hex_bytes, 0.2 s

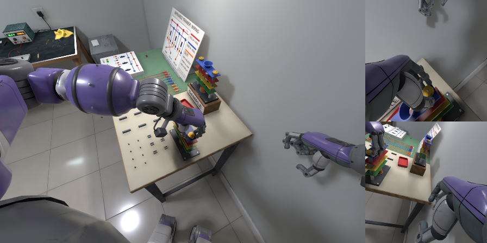R 321 402 153, -17 98 -2, -16 0 99, 30, tips 16 16 107, 16 78 108, 6 44 74, -10 40 66. L 31 437 253, -1 100 0, -97 -1 -24, 24, tips 15 -27 124, 25 -67 125, 5 -65 125, -10 -42 58. Base. Camera 605, 0 82 58, 100 0 0

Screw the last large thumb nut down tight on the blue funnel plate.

800800800800800800AF88008008008008008008008008008008008007F57FF7FF80680A2FDBC2800800800800800800800800800801808822800800800
